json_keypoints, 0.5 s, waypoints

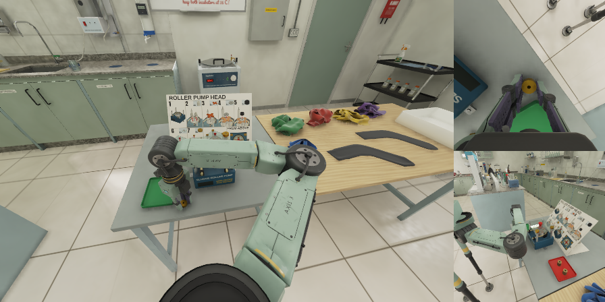R 570 93 801, 0 0 -100, -79 62 0, 25. Base. Camera 240 -15 1311, 75 -13 -65, -18 -98 0
{"arm": {"points": [571.0, 93.7, 921.3, 588.3, 79.4, 801.2, 552.6, 107.3, 801.3]}, "base": [0.0, 0.0, 0.000]}

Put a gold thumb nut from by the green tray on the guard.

{"arm": {"points": [574.1, 90.6, 979.3, 592.8, 89.1, 859.3, 555.1, 91.6, 859.4]}, "base": [0.4, 0.1, 0.000]}
